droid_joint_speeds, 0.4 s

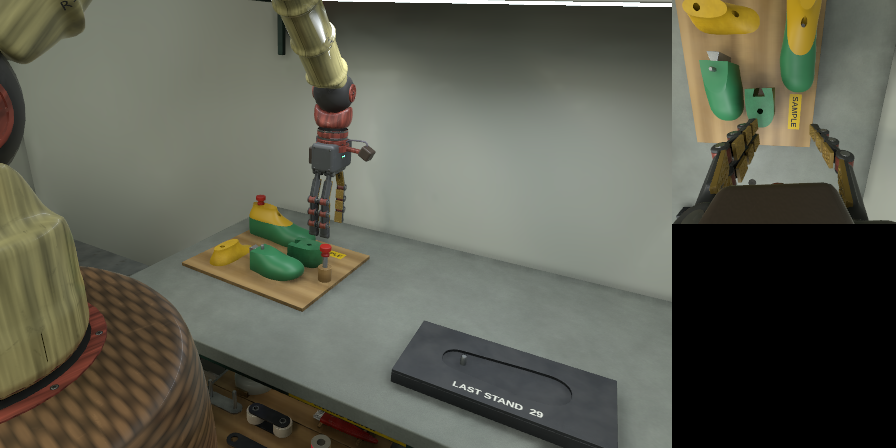R joints -19 47 22 64 0 47 -86, 715 238 97, 0 0 -100, 97 26 0, 82. Torso joints 350. Camera -13 -398 495, 70 60 -38, 66 -75 4

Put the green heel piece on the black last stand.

[-0.04, -0.10, 0.06, 0.11, -0.01, -0.08, 1.35, 0.25, 0.000]
